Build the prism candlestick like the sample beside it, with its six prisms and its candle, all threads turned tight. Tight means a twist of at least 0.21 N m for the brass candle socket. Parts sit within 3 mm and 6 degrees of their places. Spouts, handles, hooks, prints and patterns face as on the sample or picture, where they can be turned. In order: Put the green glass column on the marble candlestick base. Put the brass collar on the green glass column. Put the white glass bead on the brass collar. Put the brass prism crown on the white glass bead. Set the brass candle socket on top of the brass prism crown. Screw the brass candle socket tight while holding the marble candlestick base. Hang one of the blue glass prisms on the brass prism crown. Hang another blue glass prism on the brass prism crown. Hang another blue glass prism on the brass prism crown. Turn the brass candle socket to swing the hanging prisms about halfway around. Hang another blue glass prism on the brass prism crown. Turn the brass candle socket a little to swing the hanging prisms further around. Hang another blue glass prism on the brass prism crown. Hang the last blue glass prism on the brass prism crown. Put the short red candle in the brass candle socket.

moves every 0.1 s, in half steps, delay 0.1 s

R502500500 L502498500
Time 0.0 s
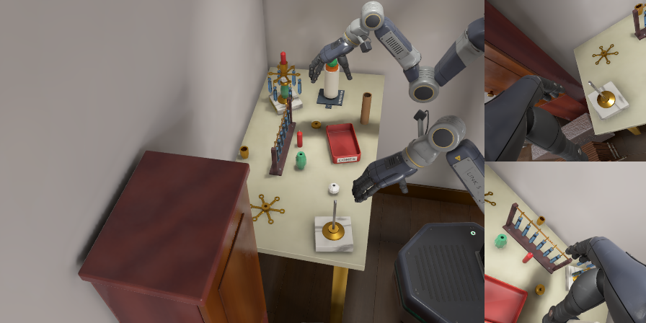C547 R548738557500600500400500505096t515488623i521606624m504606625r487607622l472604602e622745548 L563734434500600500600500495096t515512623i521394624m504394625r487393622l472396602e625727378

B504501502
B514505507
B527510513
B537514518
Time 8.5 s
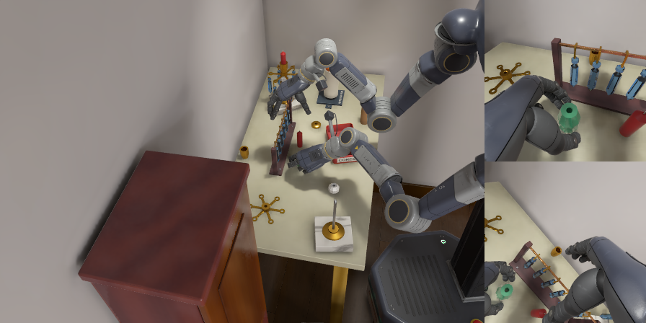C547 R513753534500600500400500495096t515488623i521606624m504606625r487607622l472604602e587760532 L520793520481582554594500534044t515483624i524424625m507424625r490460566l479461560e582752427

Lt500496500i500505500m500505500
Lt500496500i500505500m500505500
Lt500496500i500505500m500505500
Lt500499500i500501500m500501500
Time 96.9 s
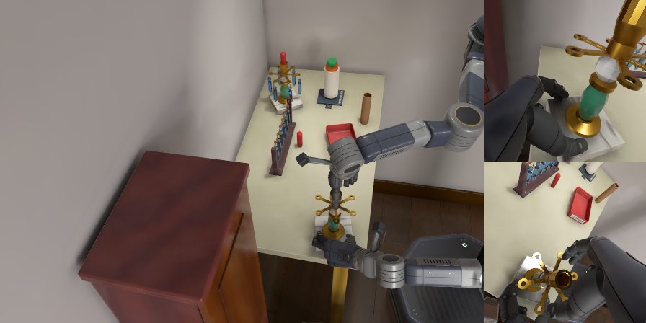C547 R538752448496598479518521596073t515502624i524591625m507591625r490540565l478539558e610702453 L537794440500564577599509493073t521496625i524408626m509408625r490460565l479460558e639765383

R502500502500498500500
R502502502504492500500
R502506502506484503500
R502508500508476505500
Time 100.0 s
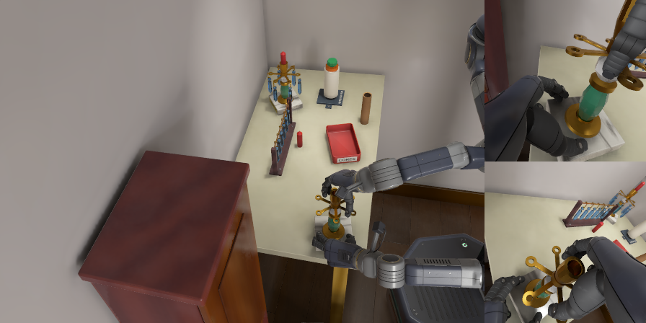C547 R539763449488599494452500588073t513503625i524591625m507591625r490540566l479539559e635721447 L537794440500564577599509493073t521496625i524408626m509408625r490460565l479460558e639765383

R500500502t502500500
Re495518508
Re490536515
Re488542519
Re486540521
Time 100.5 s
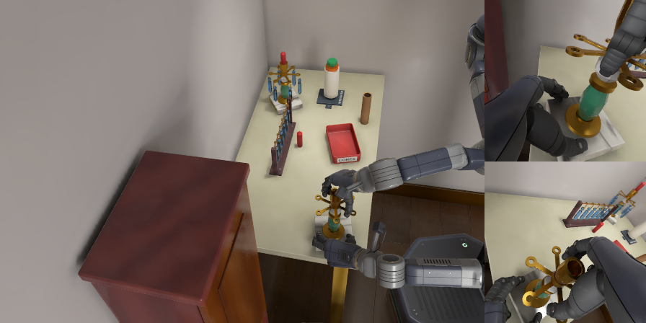C547 R539763449488599494452499588073t515503625i524591625m507591625r490540566l479539559e634725449 L537794440500564577599509493073t521496625i524408626m509408625r490460565l479460558e639766383

Re484536523
R500496502e484530521 L502508502
R502476502e487510509 L504502502
R502452502e490486495 L504494502
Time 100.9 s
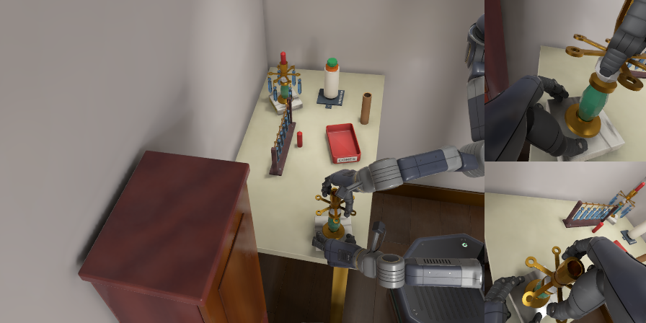C547 R539763449488599494452499588073t515503625i524591625m507591625r490540566l479539559e631733454 L537794440500564577599509493073t521496625i524408626m509408625r490460565l479460558e639765383

R502430500e489468487 L502488500
R502416502498498500500e487460485 L501484492m499500500
R499406506498492500500e487454485 L502484480t499502500r500500501l500500501
R495400512498484500500e485452486 L500488464t500501500
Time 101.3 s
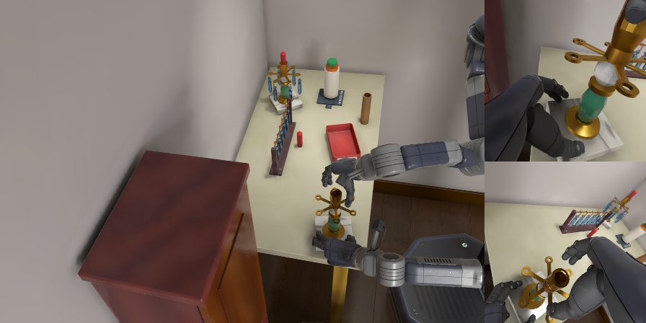C547 R539749449488599493451500587073t515503625i524591625m507591625r490540566l479539559e629727451 L537792439500564577599508493075t515498625i524408626m507408625r490460565l479460558e639765383

R493398513498478500500e481450488 L498486443r500500501
R489398513498476500500e477444490 L497482431l501501501
R483396512498474498500e470436495 L498478440
R478398516498472498500e464432500 L500478458
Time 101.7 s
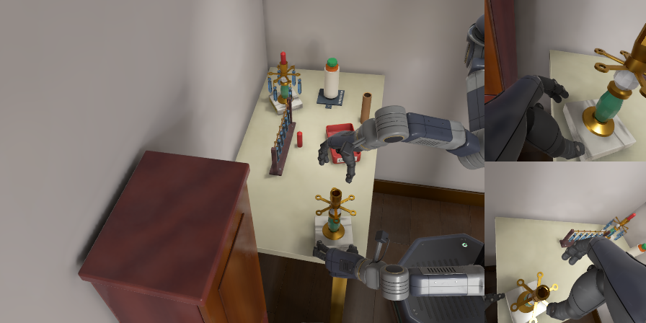C547 R537726451490599490438502579073t515503625i524591625m507591625r490540566l479539559e625716449 L536789427500564577599508493076t515499625i524408626m506408625r490460566l479461559e639764379

R465406525494472495500e453426509 L500484480
R453414532493474493500e438416520
R440424542489476489500e426410539 L502498502
R431438551487478485500
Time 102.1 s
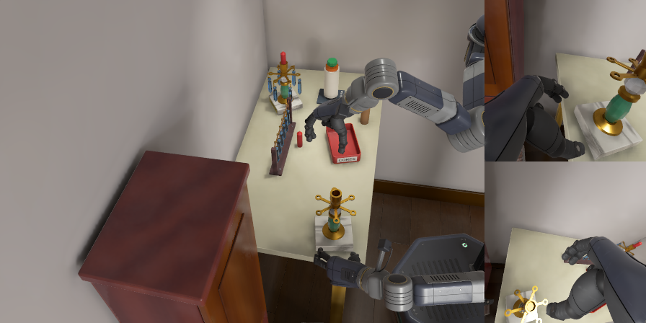C547 R530707454495599486425506566073t515503625i524591625m507591625r490540566l479539559e615699451 L536786421500564577599508493076t515499625i524408626m506408625r490460566l479461560e639762376

R426452559486480483500
R425464563486478483500e401434607
R436488558488474483500e413456612
R453518548491472485500e441476591
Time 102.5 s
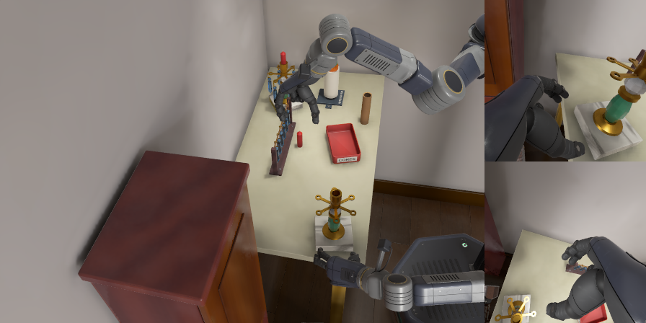C547 R515694465511597477416521551073t515503625i524591625m507591625r490540566l479539559e594681469 L536786421500564577599508493076t515499625i524408626m506408625r490460566l479461560e639762376

R486550519495470493500
R519578490498472504500
R541586470503476510500
R554584463505480513500
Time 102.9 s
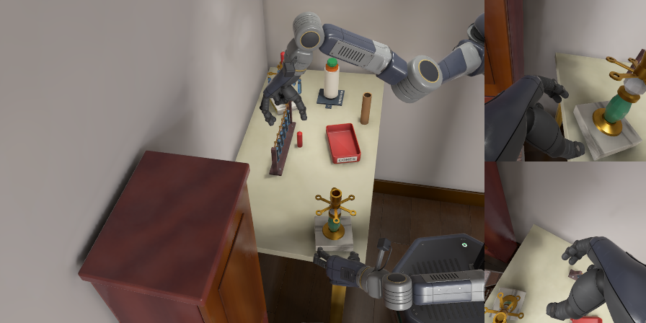C547 R509703472524594477409530528073t515503625i524591625m507591625r490540566l479539559e589685474 L536786421500564577599508493076t515499625i524408626m506408625r490460566l479461560e639762376

R558582462505482515500e569586428 Le494498499
R560578464504484517500e576584439
R560576464502486516500e581582452
R560576460502488516500
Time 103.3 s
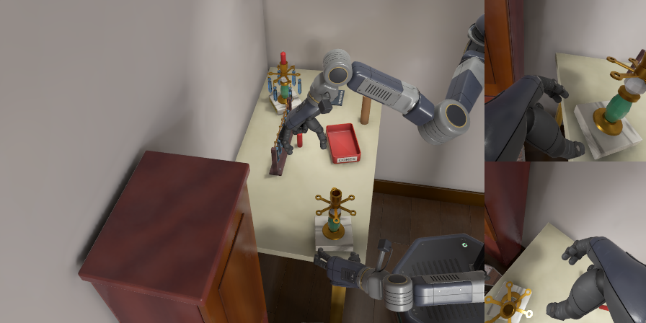C547 R520722463516597483403518514073t515503625i524591625m507591625r490540566l479539559e605705457 L536786421500564577599508493076t515499625i524408626m506408625r490460566l479461560e639762376

R562574458502488516500
R562572458500488516500
R554560465501492514500
R541546474501494510500
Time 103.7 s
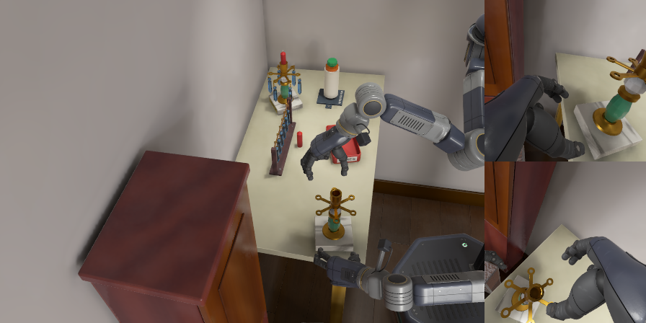C547 R532737454506599486400507506073t515503625i524591625m507591625r490540566l479539559e625724451 L536786421500564577599508493076t515499625i524408626m506408625r490460566l479461560e639762376

R523526486499496506500
hold
hold
hold
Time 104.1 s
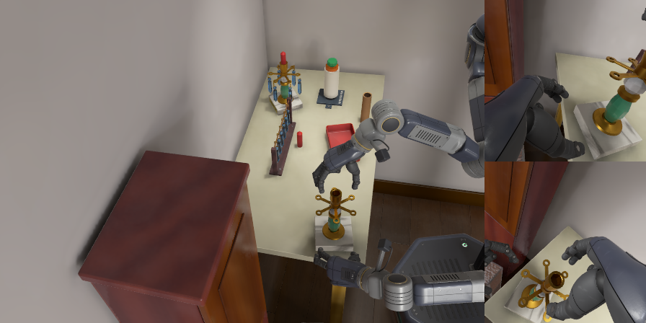C547 R539746449499599486400500502073t515503625i524591625m507591625r490540566l479539559e633732452 L536786421500564577599508493076t515499625i524408626m506408625r490460566l479461560e639762376

hold
Rt500499500i499502500m499496499
Rt500494500i497507500m498479492
Rt500489500i494511500m499462475
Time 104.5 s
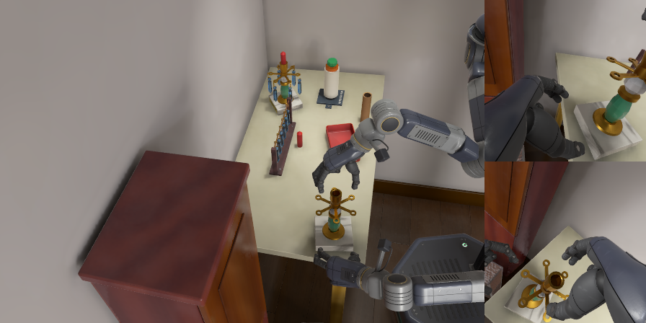C547 R539745449500599486400500502073t515502625i523592625m506588624r490540566l479539559e633731452 L536786421500564577599508493076t515499625i524408626m506408625r490460566l479461560e639762376

Rt500488499i493512499m500463460
Rt501491498m501476461
Rm501491476
hold
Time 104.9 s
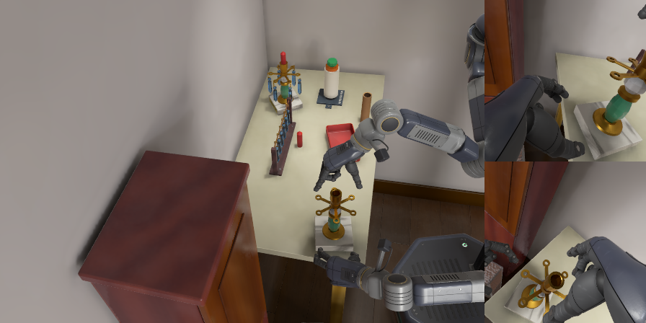C547 R539745449500599486400500502071t515489623i516604624m506545580r490540566l479539559e633731452 L536786421500564577599508493076t515499625i524408626m506408625r490460566l479461560e639762376

Rm500500497
hold
Rm500500499
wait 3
R501502514498508500500t499513502i499493501e502498498
R495506530496516502500t499517502i499488501
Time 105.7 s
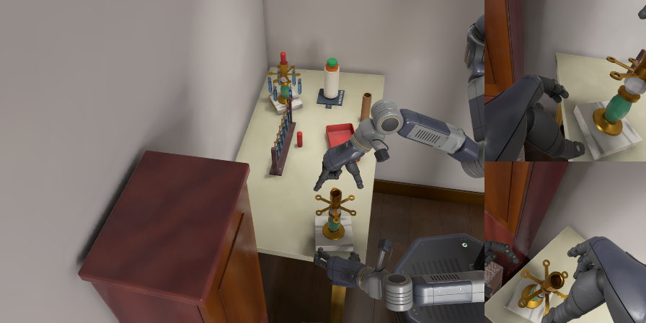C547 R539745449500599486400500502072t516487623i516604624m506544574r490540566l479539559e633731452 L536786421500564577599508493076t515499625i524408626m506408625r490460566l479461560e639762376

R492510543492524501500t500515501i500489500
R489514553490532501500t500510500i500493499
R488516557490534503500t500511499i500491499
R488514557490534503500t500513500i500488500e498508504
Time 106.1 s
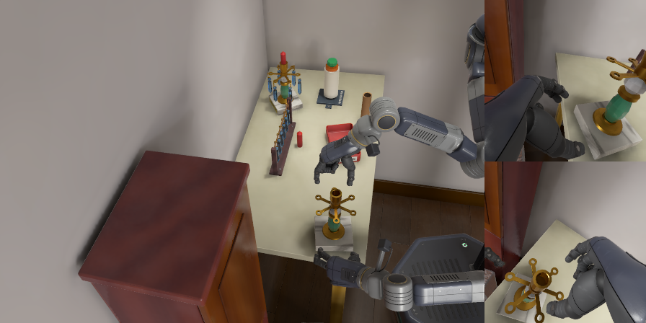C547 R537747456497598482401500516048t515504625i515591626m506544574r490540566l479539559e633733453 L536786421500564577599508493076t515499625i524408626m506408625r490460566l479461560e639762376

R488514557490534503500t500512500i500488500e498504502
R490514557489536505500t500510500i500488500
R490514557491536505500t500508500i500488500
R488514557491534505500t500508500i500488500
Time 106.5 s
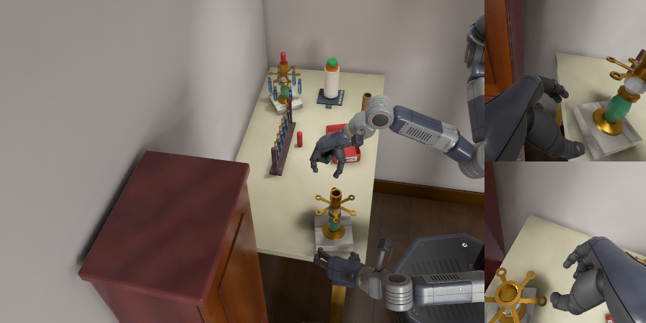C547 R533751469487596475411500545025t515520625i515576625m506544574r490540566l479539559e633735454 L536786421500564577599508493076t515499625i524408626m506408625r490460566l479461560e639762376

R489514555491534507500t500502499i500496499
R491514555491534507500t501517496i502482495m500500498r500500498l500501499
R491514555493534507500t500503500i500498500m500499500r499500500l500500501
R491516555493534507500m500500501r500500501l500500501e493506505
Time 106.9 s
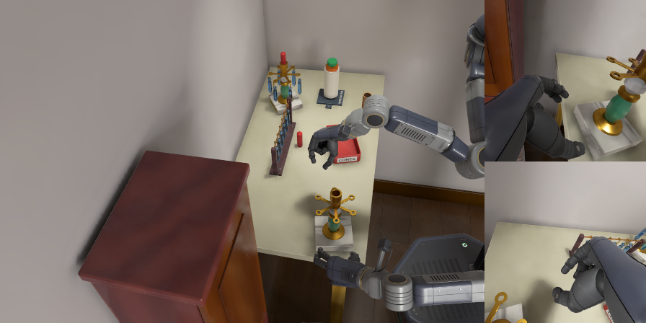C547 R530755481476593473426500567010t515529623i516563624m506544574r490540565l479539559e631737456 L536786421500564577599508493076t515499625i524408626m506408625r490460566l479461560e639762376

R489516555493534509500t501505499i501496499m500501500r500501500l501500500e491504505
R489514555495536510500t502521493i503479492m500500497r500500497l501500497
R491514553495536510500t499498501i499503501m500500501r500500501l501500500
R491514553495534510500t499491503m500500501r500500501l500500501
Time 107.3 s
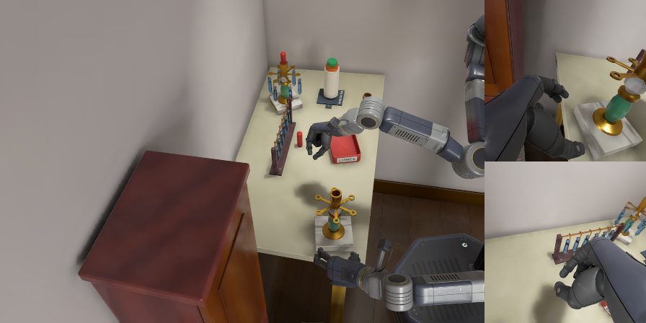C547 R526758494463590477447500585000t516539622i517553622m506544573r490541565l479539559e630739458 L536786421500564577599508493076t515499625i524408626m506408625r490460566l479461560e639762376

R491516553495534510500r500500502
R489514553497534510500
R489514553497534510500t500498500
R489514553497534512500
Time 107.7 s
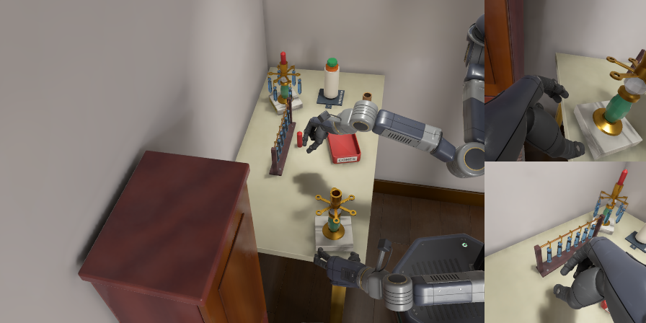C547 R523761506452586486471500596008t515531625i515563625m506544574r490540566l479539560e627741460 L536786421500564577599508493076t515499625i524408626m506408625r490460566l479461560e639762376

R489516553499534512500
R489516553499536510500e475500514
R489514551499536510500e471498513
R489514551501534512500e470502517
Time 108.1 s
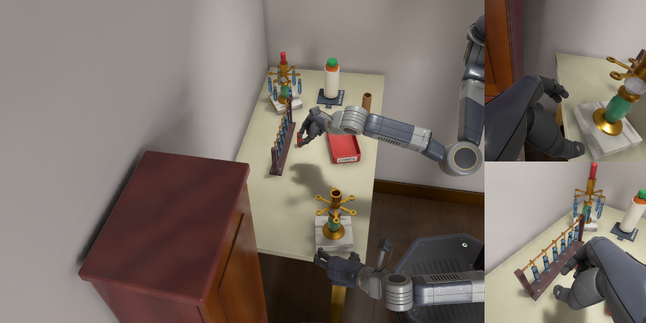C547 R520765518442582499498500600009t515530624i515563625m506544574r490540566l479539560e622742463 L536786421500564577599508493076t515499625i524408626m506408625r490460566l479461560e639762376

R489514551501534512500
R487516551501534510500 L502498502
R481522552503534510500
R477528552503530510500
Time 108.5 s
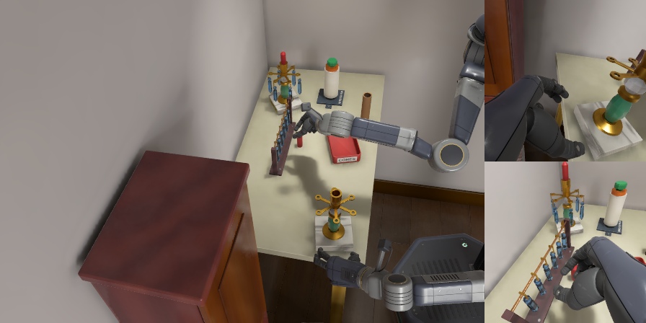C547 R517768530438577515524500597009t515530624i515563625m506544574r490540566l479539560e615743468 L536786421500564577599508493076t515499625i524408626m506408625r490460566l479461560e639762376

R476530540501520506500
R478528524502510502500
R487516511
R498504504
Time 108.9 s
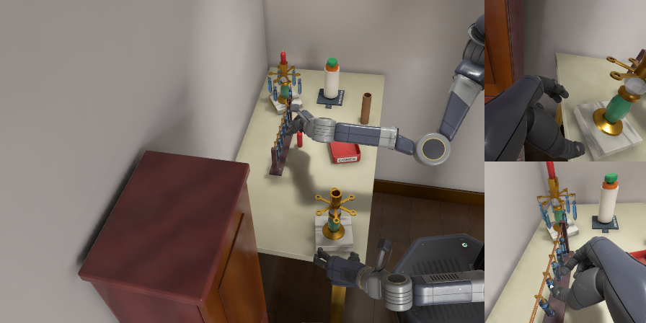C547 R511775539438573527540499592009t515530624i515563625m506544574r490540566l479539560e607743475 L536786421500564577599508493076t515499625i524408626m506408625r490460566l479461560e639762376

hold
hold
R498506502498500502500
R493512505
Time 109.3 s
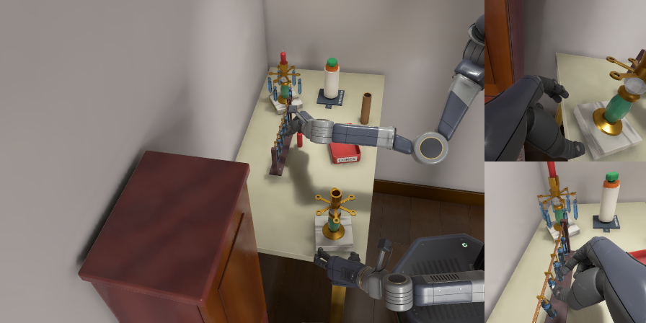C547 R510775539438573528540499592009t515530624i515563625m506544574r490540566l479539560e606743476 L536786421500564577599508493076t515499625i524408626m506408625r490460566l479461560e639762376

R487518509
R483522510
R485518509
R489512507
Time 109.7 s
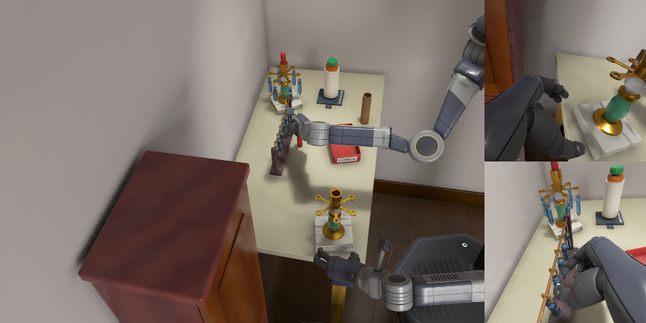C547 R507779540437573527540500592009t515530624i515563625m506544574r490540566l479539560e604744478 L536786421500564577599508493076t515499625i524408626m506408625r490460566l479461560e639762376

R496506504
hold
hold
hold
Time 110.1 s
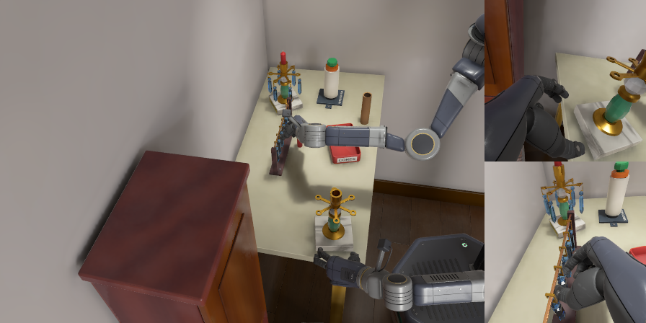C547 R505781541437573527540500592009t515530624i515563625m506544574r490540566l479539560e602743480 L536786421500564577599508493076t515499625i524408626m506408625r490460566l479461560e639762376

R502500502t500505500i501495500
hold
Rt500505500i501495500
Rt500505500i500495500
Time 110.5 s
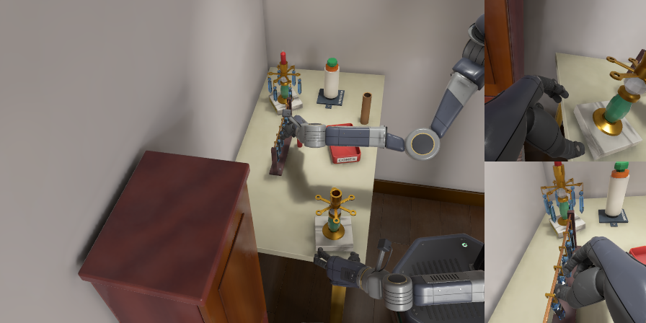C547 R505781541437573527540500592006t515532624i516561626m506544574r490540566l479539560e602744480 L536786421500564577599508493076t515499625i524408626m506408625r490460566l479461560e639762376

Rt500503500i500498500
Rt500504498i500496498r500500499l500500499
Rt500504498i501496498m500500497r500500497l500500498
Rt500506498i501494498l500500497
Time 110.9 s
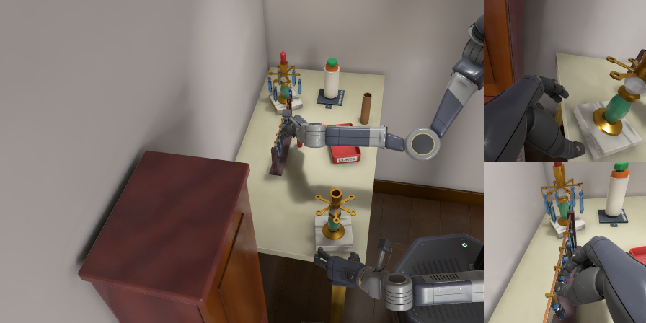C547 R505781541437573527540500592001t515535625i516558626m506544574r490540566l479539559e602743480 L536786421500564577599508493076t515499625i524408626m506408625r490460566l479461560e639762376

Rm500500497r500500497
Rm500500497l500501498
hold
Rr500501498l500501499
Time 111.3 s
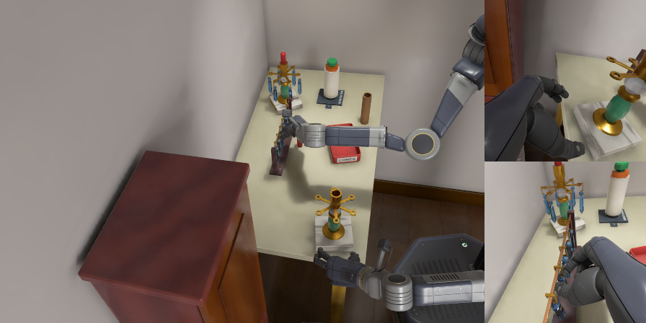C547 R505781541437573527540500592000t515535624i516557625m506544570r490540562l478540556e602743480 L536786421500564577599508493076t515499625i524408626m506408625r490460566l479461560e639762376

hold
R502496502
R502490500
R502486500
R502486502e497490494
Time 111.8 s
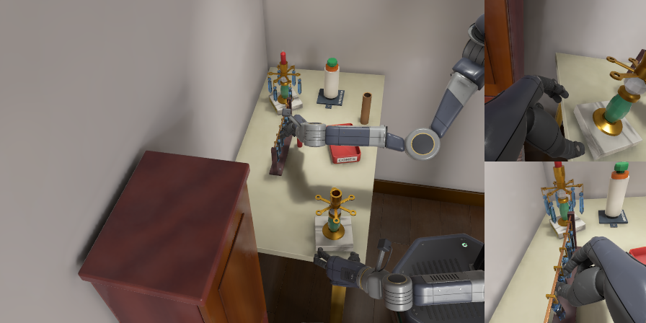C547 R505780541437573527540500592000t515535624i516557625m506544569r490541561l478540555e602743480 L536786421500564577599508493076t515499625i524408626m506408625r490460566l479461560e639762376

R504488502
R508492499
R514496497
R524498496
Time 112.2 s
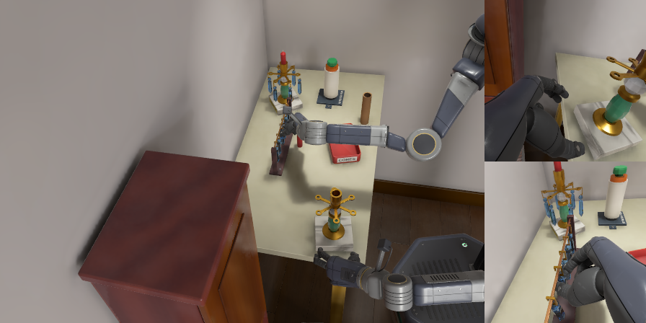C547 R506778541437573527540500592000t515535624i516557625m506544569r490541561l478540555e602742478 L536786421500564577599508493076t515499625i524408626m506408625r490460566l479461560e639762376

R533494491500496500500
R537488488500492498500
R534484485498484496500
R526482484498474496500
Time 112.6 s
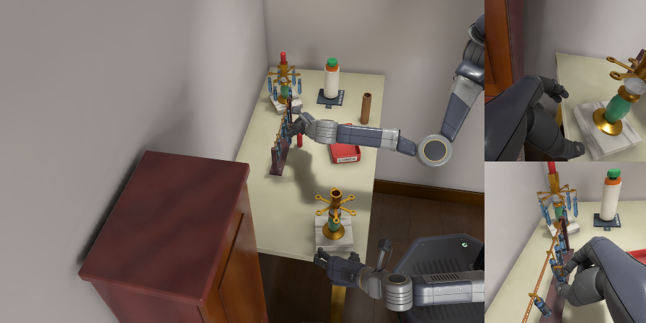C547 R513776538437574524535500594000t515535624i516557625m506544569r490541561l478540555e609745475 L536786421500564577599508493076t515499625i524408626m506408625r490460566l479461560e639762376

R516482485499466494500e530502479
R508484485499464494500e518494480
R504486484499464494500t502505499m500500499e513496487
R502486484499464494500
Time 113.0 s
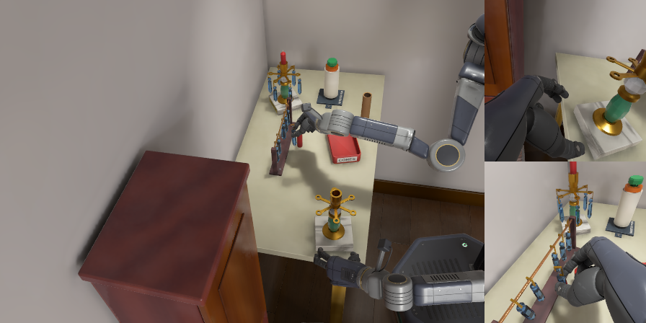C547 R516773533436577506510500599000t515535624i516557625m506544569r490541561l478540555e616746470 L536786421500564577599508493076t515499625i524408626m506408625r490460566l479461560e639762376

R502484484498464496500
R502486484500464498500
R500486482500464500500
R498488480500464500500
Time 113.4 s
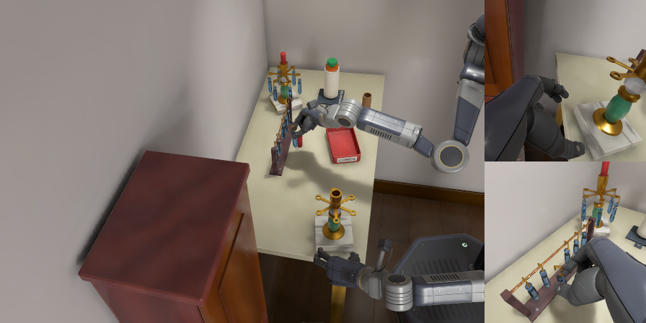C547 R516770529439578489483501598001t516535624i516557625m506544568r490541561l478540555e618746469 L536786421500564577599508493076t515499625i524408626m506408625r490460566l479461560e639762376

R498488478500462500500
R498490476500462502500
R496490476500464504500
R497492474498464504500
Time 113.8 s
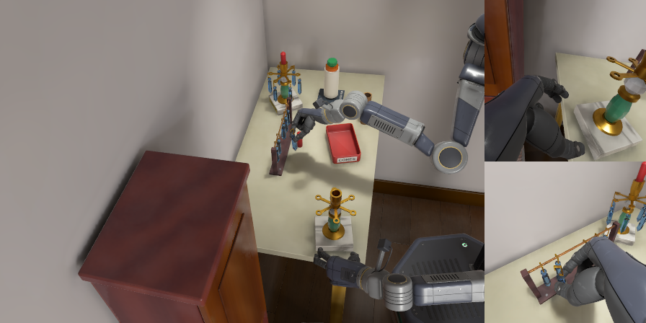C547 R515768522444578472456500590001t516535624i516557625m506544568r490541561l478540555e619750472 L536786421500564577599508493076t515499625i524408626m506408625r490460566l479461560e639762376

R497494472498464504500
R497496470497464506500
R499496474497470506500
R501498488
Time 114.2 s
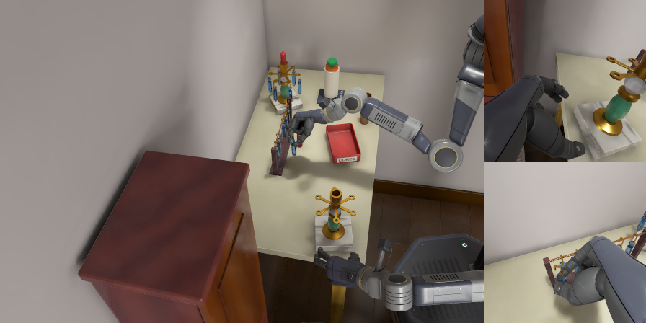C547 R514767515451576457433500574001t516535624i516557625m506544568r490541561l478540555e619754477 L536786421500564577599508493076t515499625i524408626m506408625r490460566l479461560e639762376

R500498498498496500500
hold
hold
R499502486498486504500
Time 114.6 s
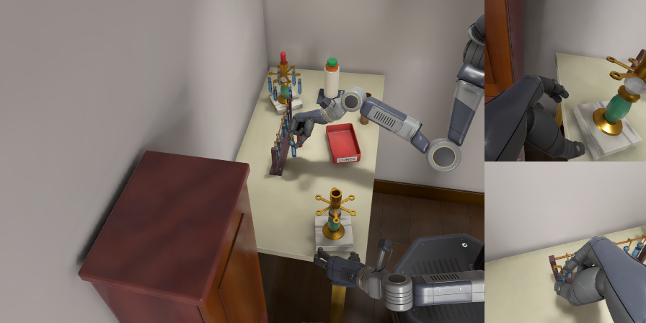C547 R514767514453575454430500572001t516535624i516557625m506544568r490541561l478540555e619755479 L536786421500564577599508493076t515499625i524408626m506408625r490460566l479461560e639762376

R497504468497470506500
R498506462497464506500e488504515
R496506457496464504500e485500513
R496508457496464504500e482502516
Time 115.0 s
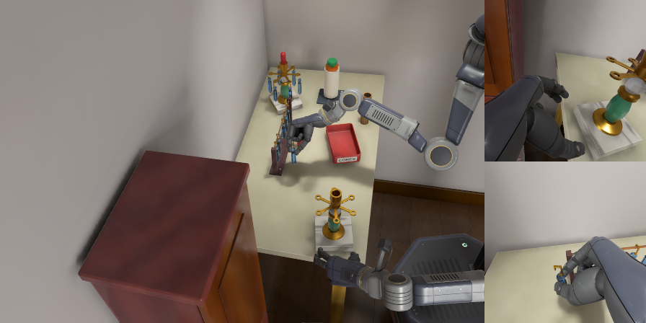C547 R513768506462573443416499555001t516535624i516557625m506544568r490541561l478540555e618756482 L536786421500564577599508493076t515499625i524408626m506408625r490460566l479461560e639762376

R498510458496464504500e482500516
R498510456496464504500
R498508456496464504500
R498508456498464502500
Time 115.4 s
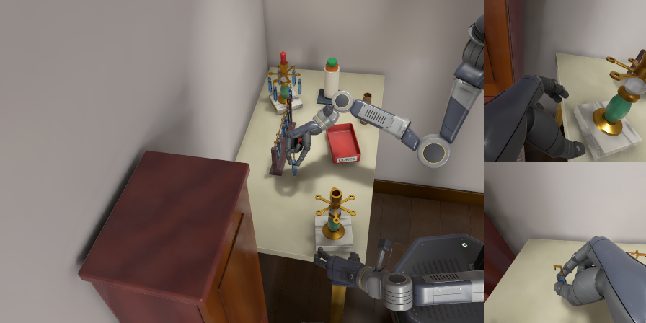C547 R513770497476571433406498533001t516535624i516557625m506544568r490541561l478540555e614756485 L536786421500564577599508493076t515499625i524408626m506408625r490460566l479461560e639762376

R498508458498464502500t500505499
R500508458498464502500
R500504460498464500500
R500502462500464500500
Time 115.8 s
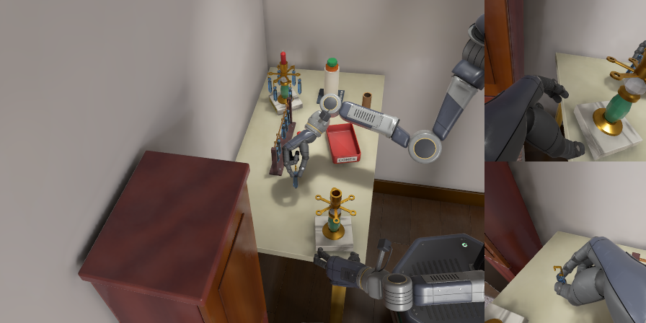C547 R513772485497569428400497501001t515535625i516557625m506544568r490541561l478540555e608754488 L536786421500564577599508493076t515499625i524408626m506408625r490460566l479461560e639762376

R502500462500464500500
R502500462502464500500
R502498464502464500500
R503494466502464500500
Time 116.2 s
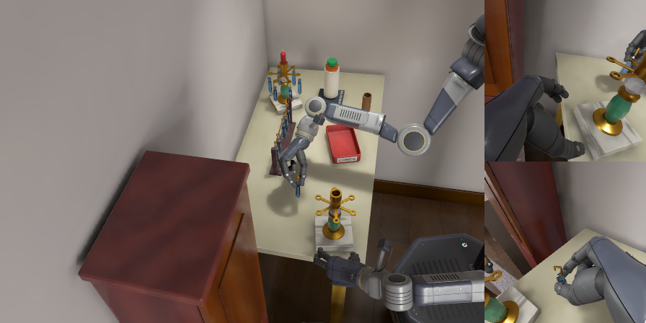C547 R513773476518570431404498473001t515535625i516557625m506544568r490541561l478540555e601750491 L536786421500564577599508493076t515499625i524408626m506408625r490460566l479461560e639762376

R505492468504466500500
R505492468504466500500
R507490467504464500500
R514490463504464500500
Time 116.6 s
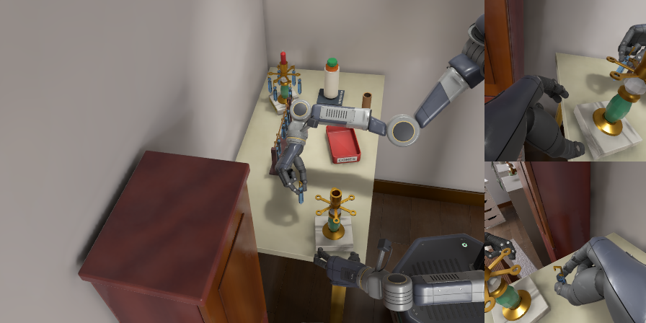C547 R515771469536571440415499448001t515535625i516557625m506544568r490541561l478540555e593743495 L536786421500564577599508493076t515499625i524408626m506408625r490460566l479461560e639762376

R522492460504468502500
R530494463502478502500
R533496471502488500500
R522498484500494500500
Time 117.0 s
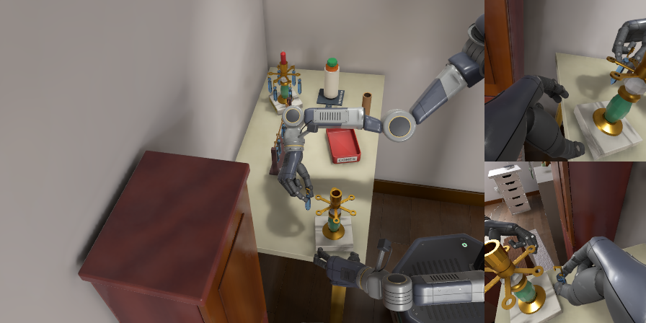C547 R520770461547573451428500431001t515535625i516557625m506544568r490541561l478540555e589738496 L536786421500564577599508493076t515499625i524408626m506408625r490460566l479461560e639762376

hold
hold
hold
R509498495500496500500
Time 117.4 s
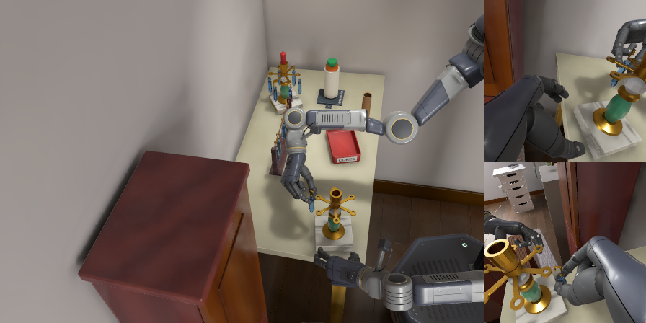C547 R522770460548573451429500430001t515535625i516557625m506544568r490541561l478540555e590738494 L536786421500564577599508493076t515499625i524408626m506408625r490460566l479461560e639762376

R513498489500492500500
R515500489500494500500
R515500493e503498486
R510502497e503498490
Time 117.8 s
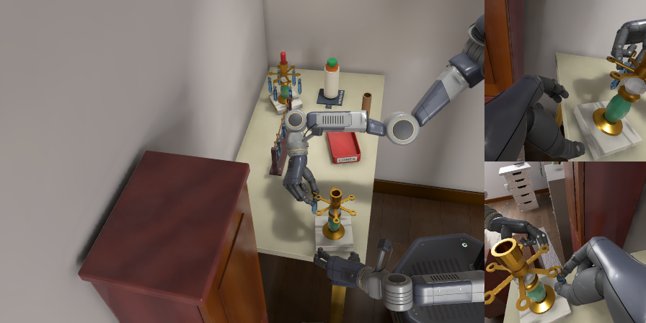C547 R524770458550573453432500427001t515535625i516557625m506544568r490541561l478540555e590739493 L536786421500564577599508493076t515499625i524408626m506408625r490460566l479461560e639762376

R504504498
R502510502
R502510502
R502508502
